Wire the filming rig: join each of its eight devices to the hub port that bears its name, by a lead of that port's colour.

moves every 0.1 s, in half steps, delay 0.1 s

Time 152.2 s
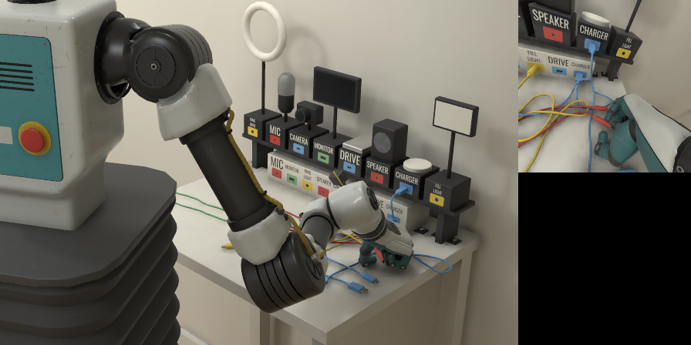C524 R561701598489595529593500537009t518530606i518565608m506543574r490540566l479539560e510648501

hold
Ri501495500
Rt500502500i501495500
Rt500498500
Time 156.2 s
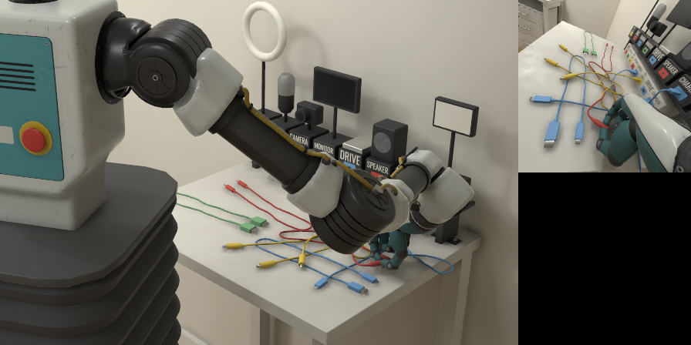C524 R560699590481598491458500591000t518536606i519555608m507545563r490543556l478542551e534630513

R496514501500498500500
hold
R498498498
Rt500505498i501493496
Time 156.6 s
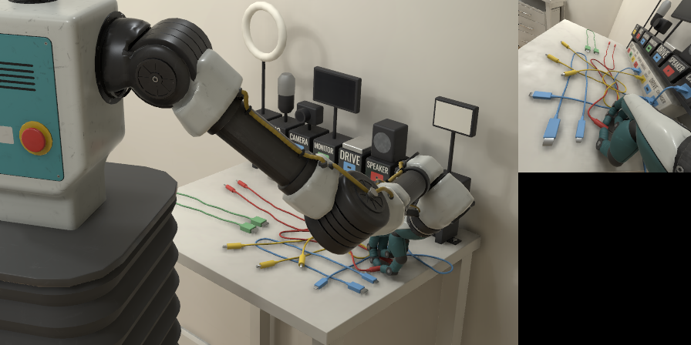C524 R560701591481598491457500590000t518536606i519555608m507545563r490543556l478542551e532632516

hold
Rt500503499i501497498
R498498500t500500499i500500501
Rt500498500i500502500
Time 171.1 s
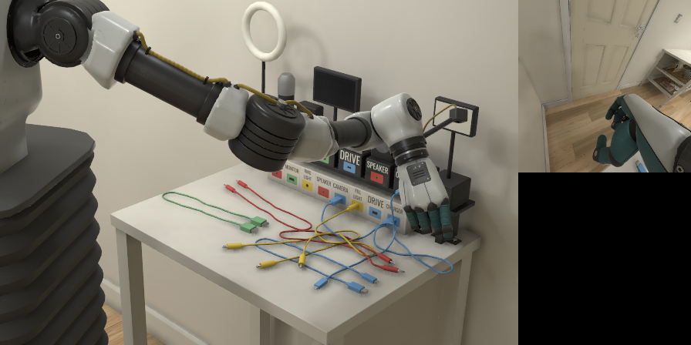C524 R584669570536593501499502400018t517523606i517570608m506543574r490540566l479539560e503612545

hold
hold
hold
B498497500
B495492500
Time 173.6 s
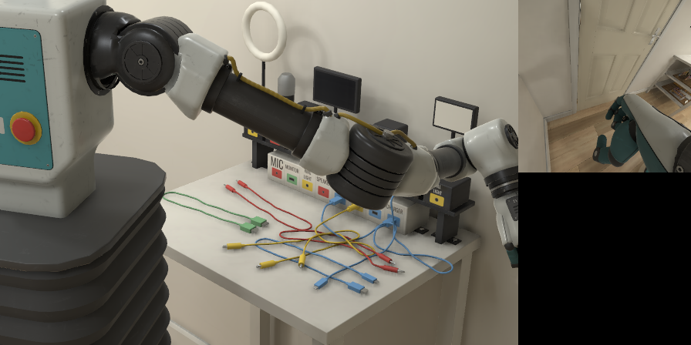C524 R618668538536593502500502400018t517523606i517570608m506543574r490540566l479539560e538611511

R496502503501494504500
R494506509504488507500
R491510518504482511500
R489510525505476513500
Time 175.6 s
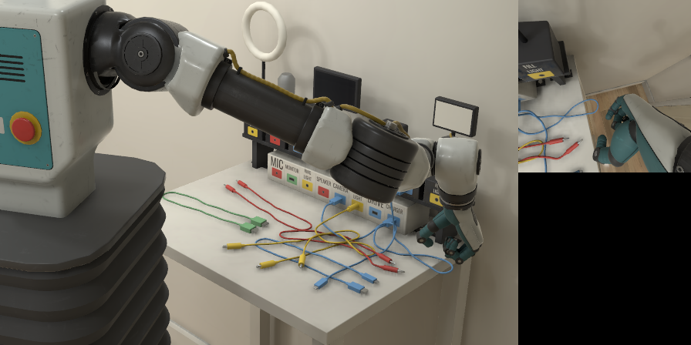C524 R581686583449584520586550512018t517523606i517570608m506543574r490540566l479539560e539606506

R439494543528444496500
R443492538527446494500
R446490534529450492500
R449490531529456490500
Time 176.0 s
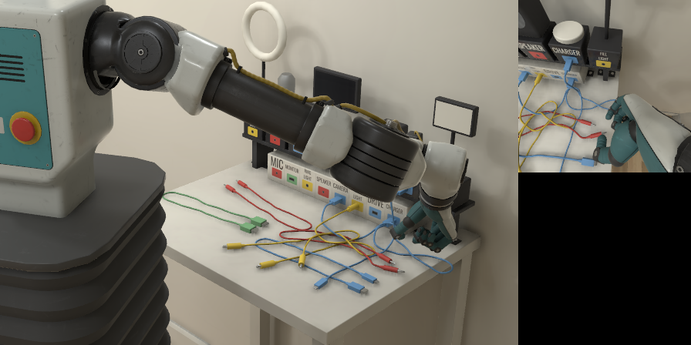C524 R569685591444582514573541555018t517523606i517570608m506543574r490540566l479539560e539605505

R454490526526462488500
R456490525524464487500
R464490522522470487500
R467490519522474489500
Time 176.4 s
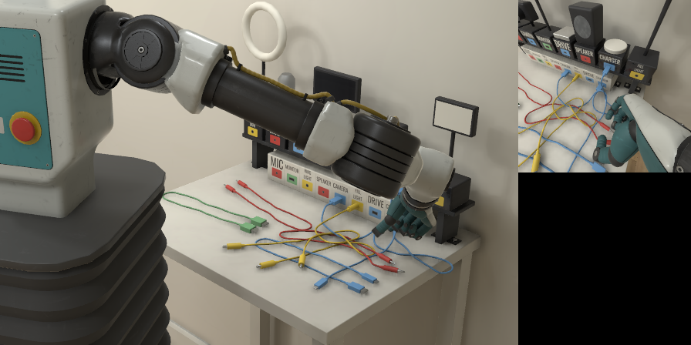C524 R560683597448584514557522580018t517523606i517570608m506543574r490540566l479539560e539604504

R471490516518478490500
R474490513516482489500
R478492511514486491500
R484492510511490492500
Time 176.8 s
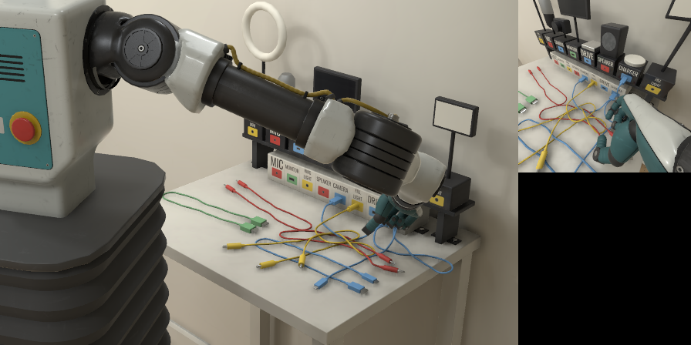C524 R555682600452586518545507589018t517523606i517570608m506543574r490540566l479539560e540603503

R487494507507492494500
R491496504505494497500
R493496504
hold
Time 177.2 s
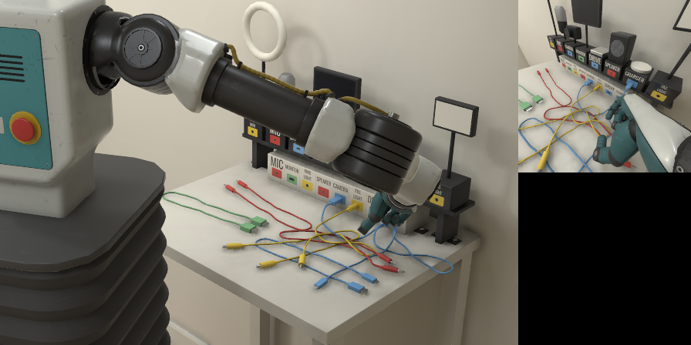C524 R553682601454587520540500592018t517523606i517570608m506543574r490540566l479539560e540602503

hold
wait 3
R500498502
hold
hold
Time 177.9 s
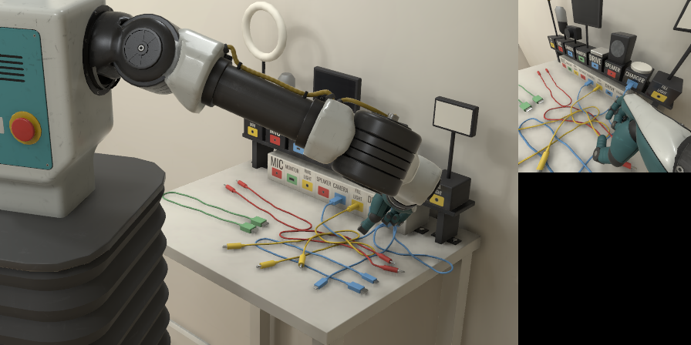C524 R553682602454586520540500592018t517523606i517570608m506543574r490540566l479539560e540603503

hold
R508498490499500494500t501504500i501495500
R522500477496500491500
R534506465496500489500
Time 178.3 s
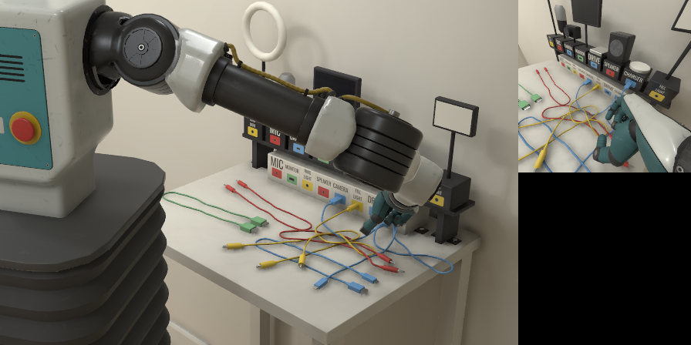C524 R555682600456588519540500592016t517525606i517568608m506543574r490540566l479539560e540601503

R541516459496500491500t500503500
R541530461496500491500
R534540466t500499500
R525538472497500496500t500501499i500495498m501500499r500500499l500500499
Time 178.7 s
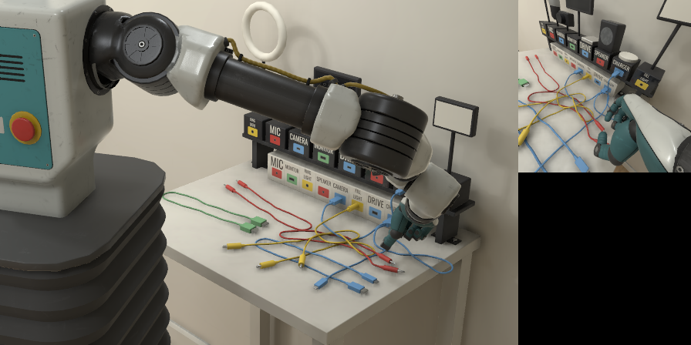C524 R564687592462591517540500592011t517529606i518565608m506543574r490540566l479539560e542596504

R516528480t500501500i500499500m501500500r499500500l501500500
R508514490t500504499i500495498m500500499r500500499l500500499
R502504498500500498500t500500501i500502501m500501501r500500501l500500501
R498498500
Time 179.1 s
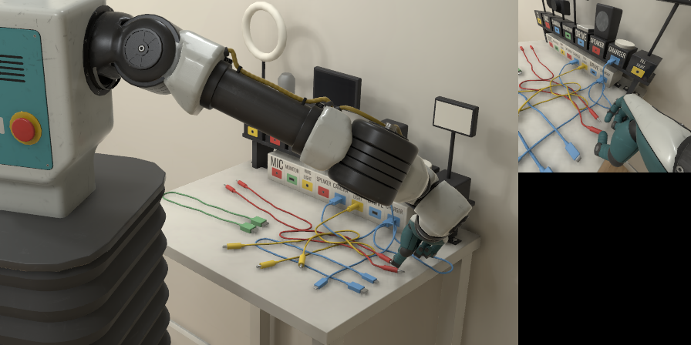C524 R567693588463591516540500592007t517530606i518562607m506543573r490540566l479539559e538605502

hold
R496496501500502500500t500499500
R494500501500506500500
R492504502500512500500r500500499l500500499
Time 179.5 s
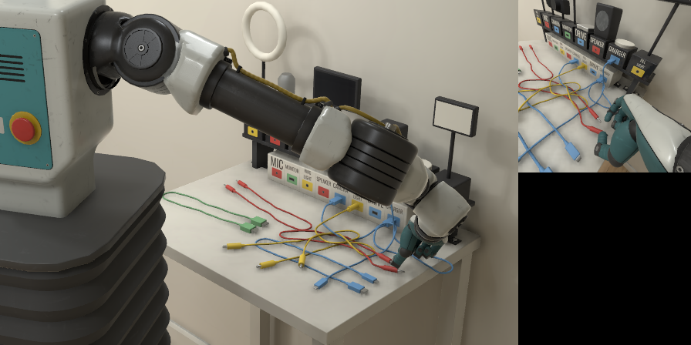C524 R567693588463591517541500591010t517529607i518565608m506544574r490540567l478539560e538605502

R486508501500518500500
R484512501500522500500
R484512503500522500500
R486512503500518500500
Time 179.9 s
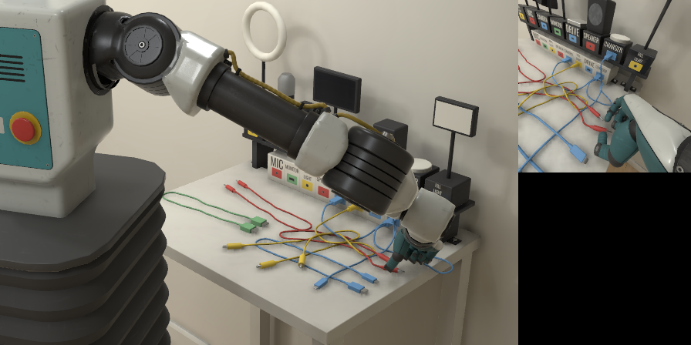C524 R565696588465591521552500585011t517529606i518565608m506544574r490540566l478539559e536607499

R489514504500512498500
R495518503
R496518501
R496516501500500500500
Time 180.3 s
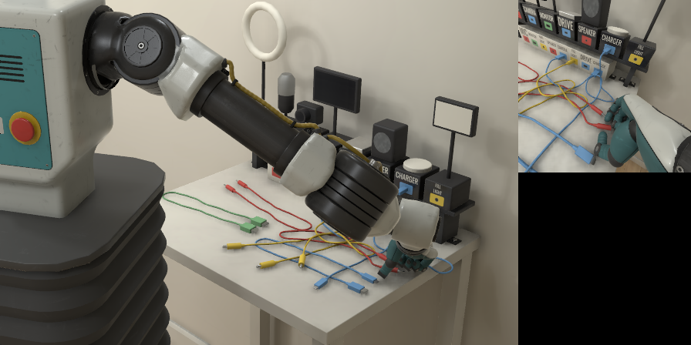C524 R564700589468592524558500581011t517529606i518565608m506544574r490540566l478539559e531615496

hold
hold
Ri499501500
hold
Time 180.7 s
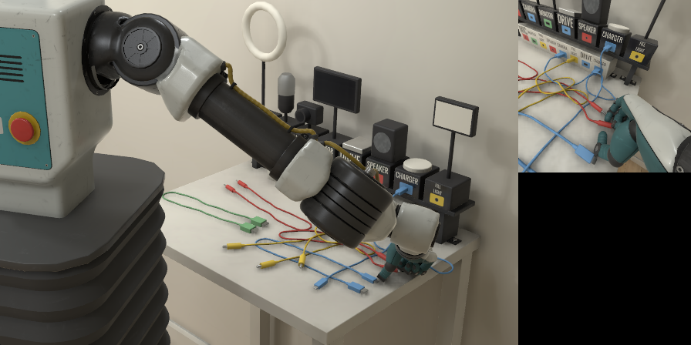C524 R564701589468592524558499581010t518529606i518564608m506544574r490540566l478539559e530618497

hold
hold
Rt499504501i500496501
hold
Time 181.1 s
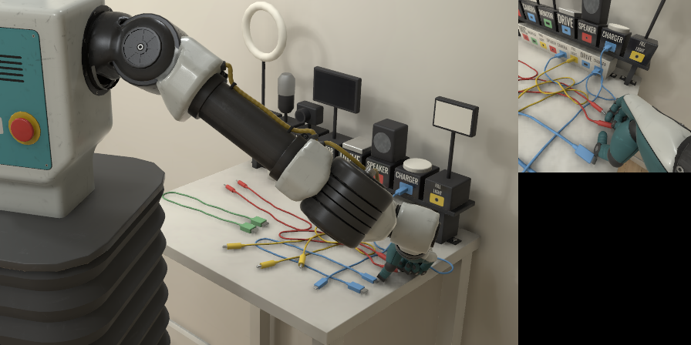C524 R564701589468592524558500581010t518529606i518565607m506544574r490540566l478539559e530618497

Rt500504500i501495500
Rt500503500i501495500
Ri501495500
R496502501i500495500
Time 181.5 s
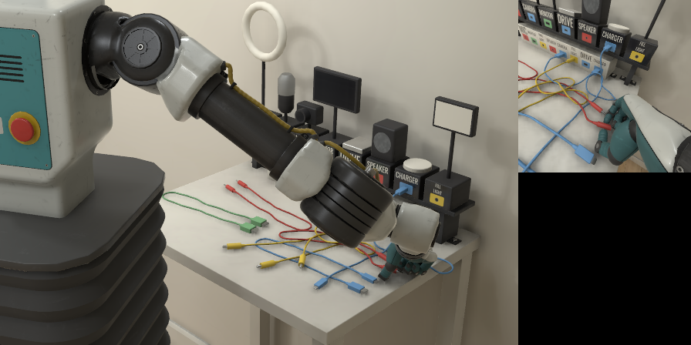C524 R564701589468592524558499581003t518533606i519559608m506544574r490540566l478539559e530618497

Rt499497500i500495500
Ri500495500
Rt500501499i501498499
Rt500508497i501495496m500500498r500500498l501500498
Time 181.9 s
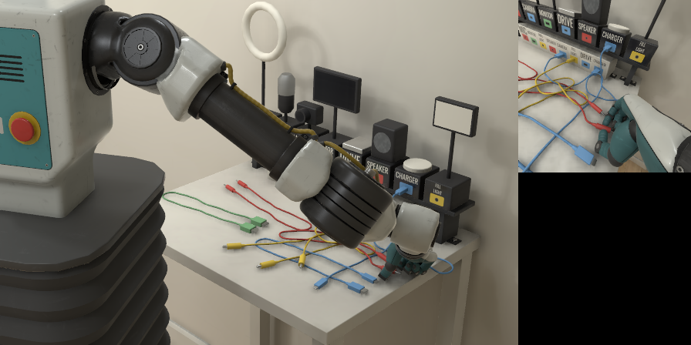C524 R564701589468592524558499581002t518532606i519554608m506544574r490540566l478539559e530618497

Rt501513495i502491494m500500497r500500497
Rt501513494i502490493l501501497
R498498498t501513494i502488493m500500497r500500497
R498488500m500500497r500500497l501500498
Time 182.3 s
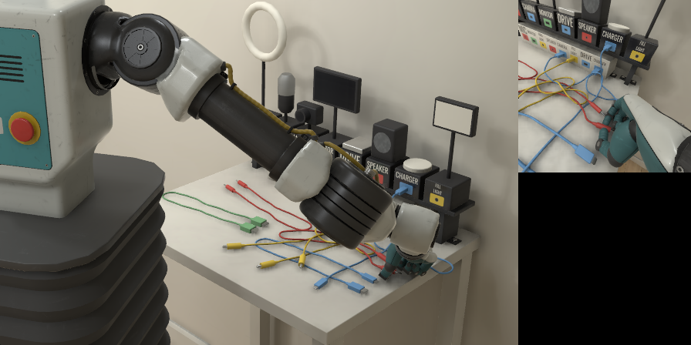C524 R564702589468592524558499581000t518535605i519554607m507544572r490540563l479540557e530618497

R496478501500498500500m500500497l500500498
R496474501500490500500t500511495i501489494m500500497r500500497l500500498
R496474503500484500500t500507497i500493496m500500497l500500498
R495476503498480500500t501505498i500495497m500500497r500501497l500501498
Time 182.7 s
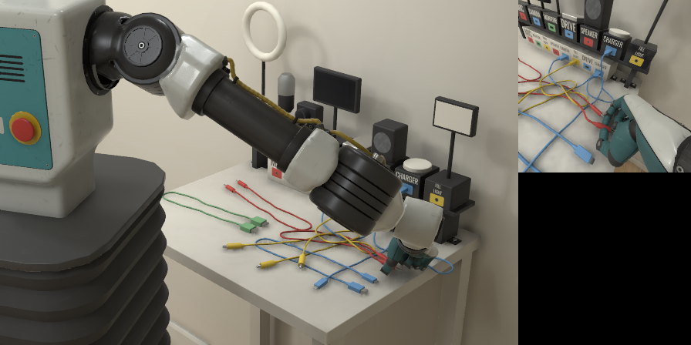C524 R564698589467592522555500584000t518536606i520554608m507544568r490540560l479540554e532613497

R491480506498476500500m500500497l500501498
R484488510500470500500m500500497l500501498
R478494513500466500500r499501499
R475496515500462500500
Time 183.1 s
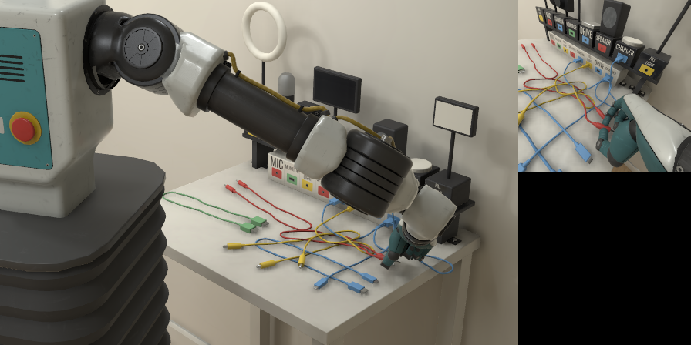C524 R562696590463592515538500593000t518535606i519554608m507544564r490541557l478541552e536609500

R475496515500462500500
R474496513500462500500m500501499r500501499l500501499
R474498513500462500500
R474498513500462500500
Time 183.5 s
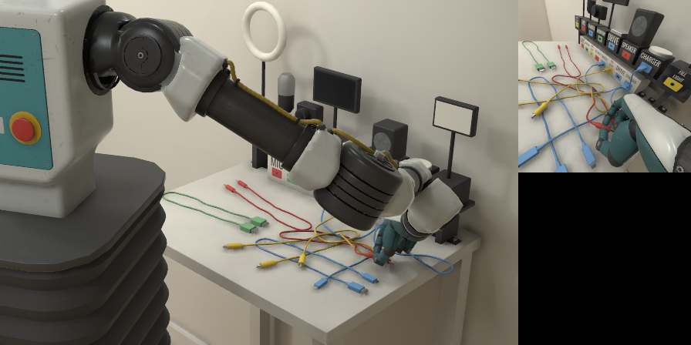C524 R557695592460592504511500599000t518535606i519554608m507545563r490542557l478542551e534616506

R474498513500462500500
R476496513500462500500
R474496513498462500500
R474498513498462500500
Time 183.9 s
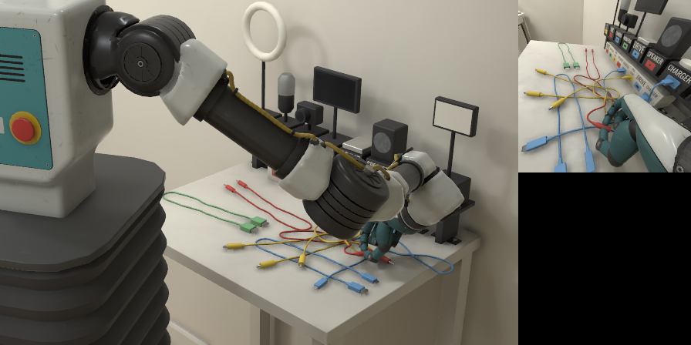C524 R552696595460591493483500598000t518535606i519554608m507545563r490542556l478542551e531624514

R474498513500462500500
R476496513500464500500
R476496511500466498500
R478498511500470498500
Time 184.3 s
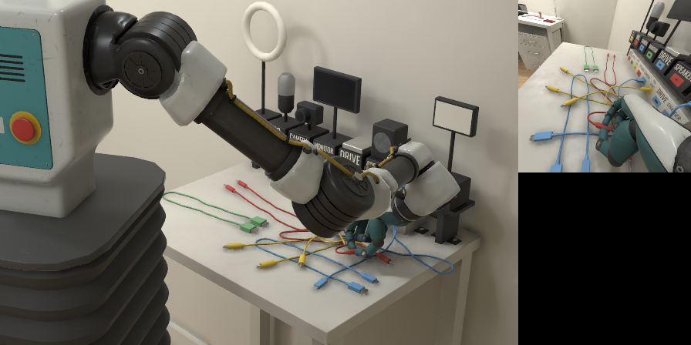C524 R547696597463591483457500590000t518535606i519554608m507545563r490542556l478542551e528630526

R481500508498474500500
R489510504498484500500
R492520502500492500500
R496522499t500507497i501494497r500501500
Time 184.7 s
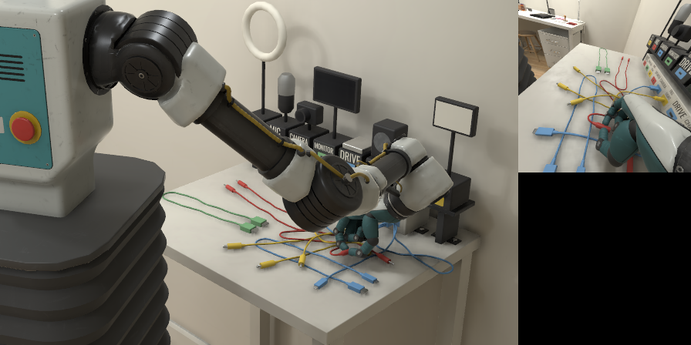C524 R544698598467591476443500582000t518535606i519554608m507545563r490542556l478542551e525633535

R498518500
R498510498
hold
R498498498i500493496
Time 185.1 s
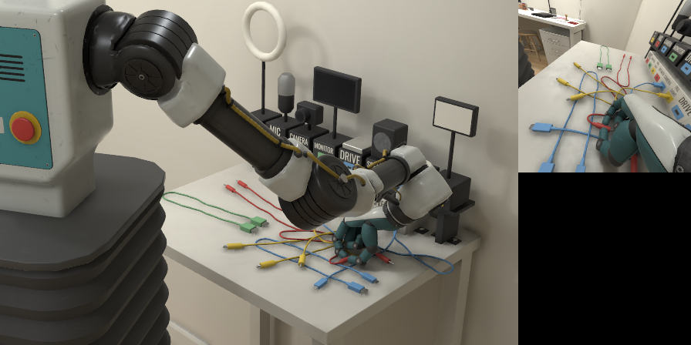C524 R544701598467591477442500582000t518535606i520554608m507545563r490543556l478542551e523634538

Rt501509496i501491495
Rt501510495i502490494
Rt501512494i502489493
Rt501513493i502488492
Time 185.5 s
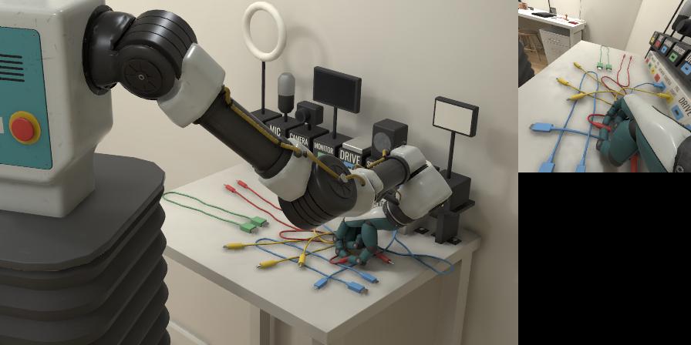C524 R544701598467591477442500582000t518536606i519554608m507545563r490543556l478542551e523634538

R498498500t501511495i502490494m500500501r500500501l500499501
R498496500t500503498i500498497m500499505r500499502
R496496501t499495500i498508499m500498508r500498505l501497505
Rt499492502i498511500m500500507r500498508l501498508
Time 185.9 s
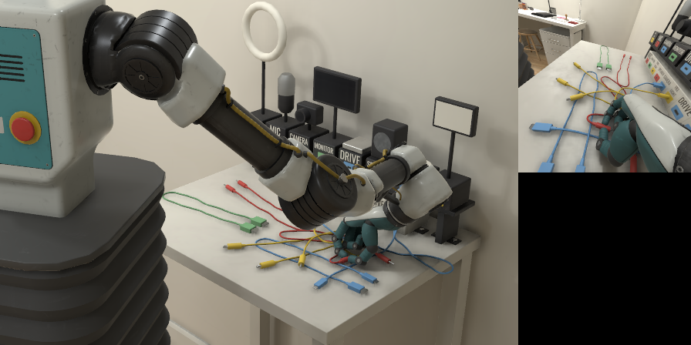C524 R544701599467591477442500582000t518535606i520555608m507544565r490542557l478541552e523634538

R498484500t500491502i498512500m500500506
R498466498t500493501i498509501m500500505
R498462498500508500500t500497499i498505500r500500502
R497470496500520500500t500501499i499500500
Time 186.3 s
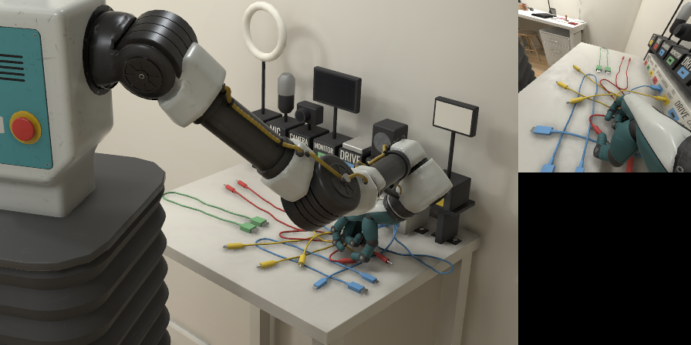C524 R544697599467591477443500582014t518526607i517568608m507544573r490541565l479539559e524633536

R497482496500530500500i500498500
R497490496500536500500i500497500
R495492497500538500500
R495492497500538500500i500499500
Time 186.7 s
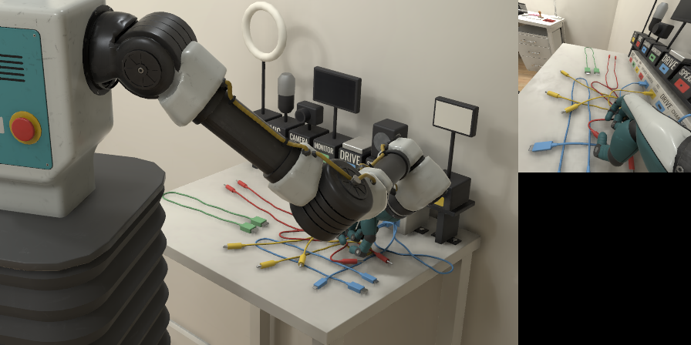C524 R544694599463591484463501593012t518528606i517566608m507543574r490541566l479539559e527631524

R497492496502538500500
R497494496502538500500
R497494496500538500500
R498494498500538500500
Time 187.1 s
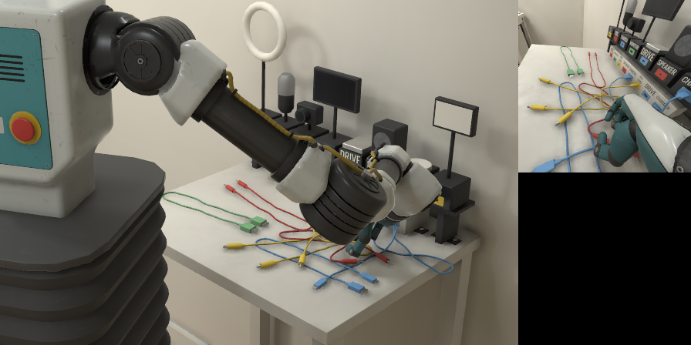C524 R544693598460592496490500599012t518528606i517566608m507543574r490541566l479539559e530625512

R498494498500538500500
R496494499500538500500
R496494499500538500500
R496494499500538500500
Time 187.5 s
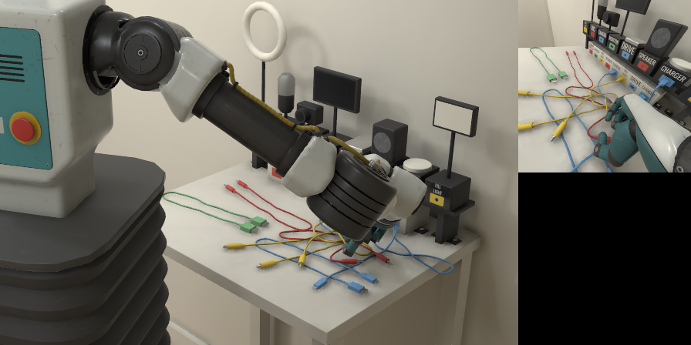C524 R543693598460592507518501598012t518528606i517566608m507543574r490541566l479539559e532618503

R496494499500538500500
R496494499502538500500
R496494499502538500500
R494494499500538500500
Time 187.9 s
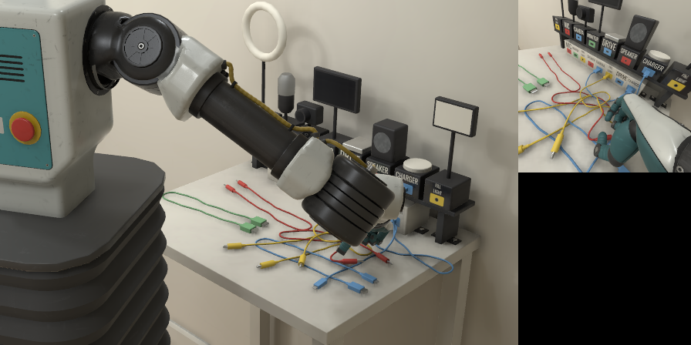C524 R543692598464592518544500590012t518528606i517566608m507543574r490541566l479539559e530617496

R496494499500538500500
R496494499500538500500
R496494499500540500500
R496494501500538500500
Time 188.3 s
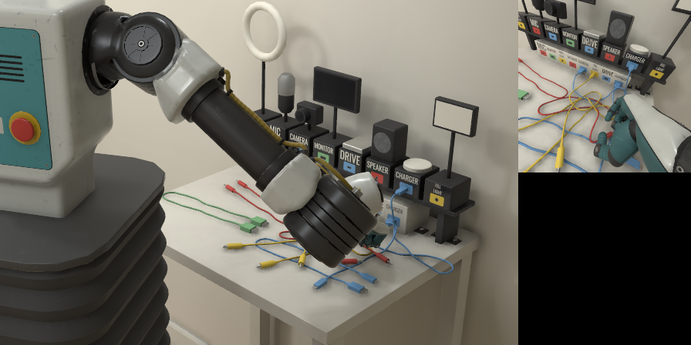C524 R543691598470591527567500574012t518528606i517566608m507543574r490541566l479539559e524622492

R496494501500538500500
R496494501500538500500
R496494499500538498500
R496494499500538498500
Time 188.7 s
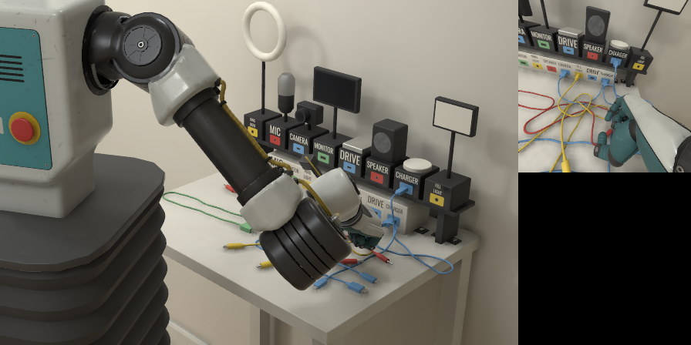C524 R543690598479591535585500552012t518528606i517566608m507543574r490541566l479539559e516630490

R496494501500538500500
R496496501500536500500
R496496501500536500500
R496494501500538500500
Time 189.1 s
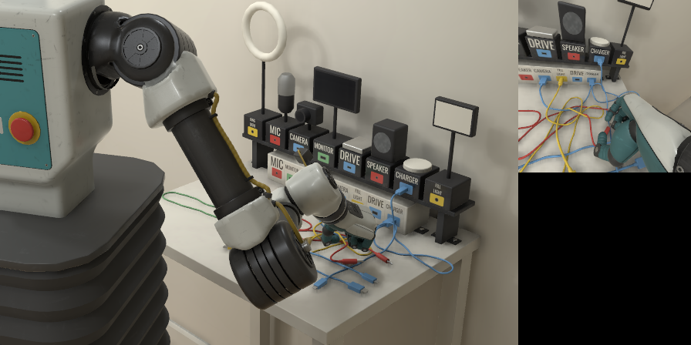C524 R543690598489591539596500527012t518528606i517566608m507543574r490541566l479539559e506640493

R494494501500538500500
R494494501500538500500
R496496501498538498500
R496498501498536498500
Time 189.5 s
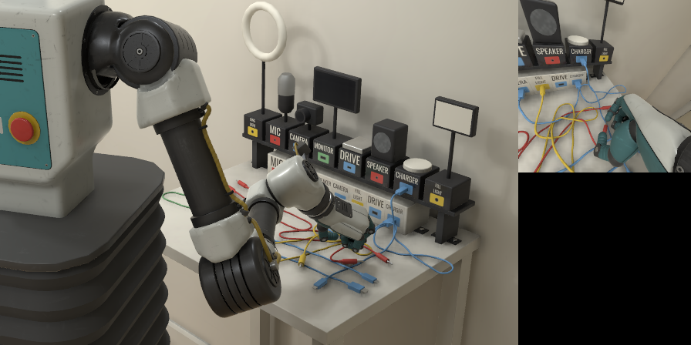C524 R542689597501591541600500499012t518528606i517566608m507543574r490541566l479539559e495649499

R496500501500534500500
R494500501500534500500
R494502499500534500500
R494504501500534500500
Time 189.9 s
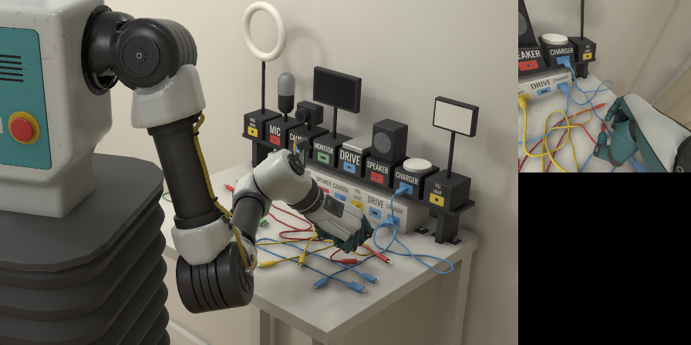C524 R542689597511591539596500473012t518528606i517566608m507543574r490541566l479539559e485655509

R494504501500534500500
R494504499500532500500
R494504499500532500500
R494506499498532500500
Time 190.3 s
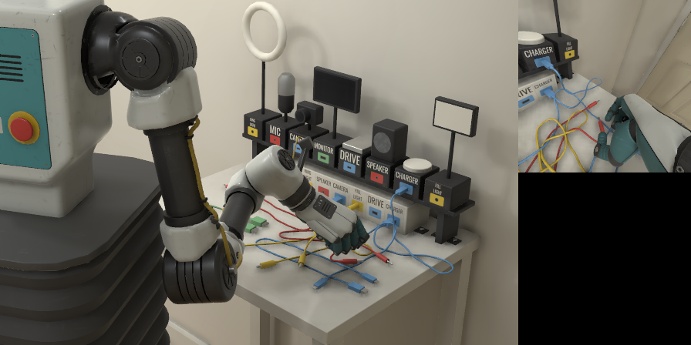C524 R541690597520591536587500451012t518528606i517566608m507543574r490541566l479539559e479658518

R494504499498532498500
R494504499500532498500
R494504499500532500500
R496504499500532500500
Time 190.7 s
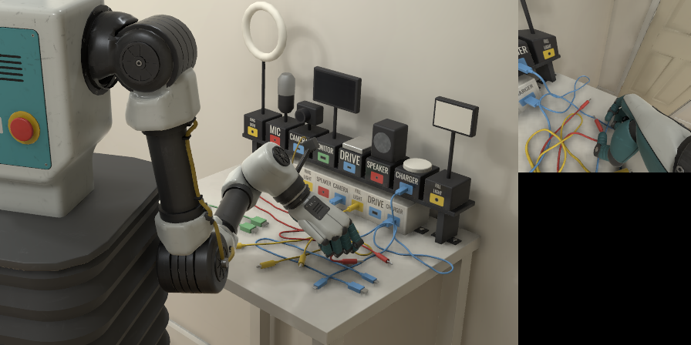C524 R541692596529591530573499431012t518528606i517566608m507543574r490541566l479539559e476659526

R496504499500528500500
R496502499500522500500
R496500501500514500500
hold
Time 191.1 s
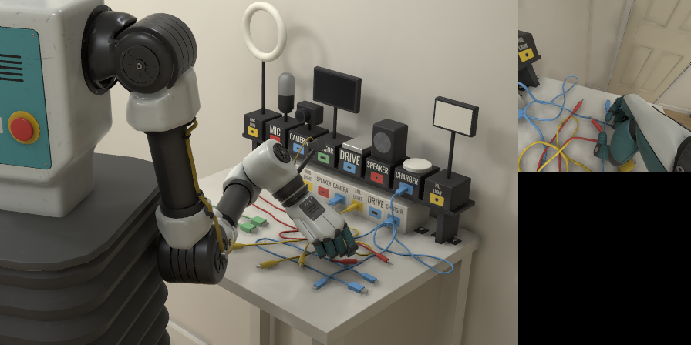C524 R540693596534591524558500419012t518528606i517566608m507543574r490541566l479539559e475659533

hold
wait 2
R500496498
hold
R500498500
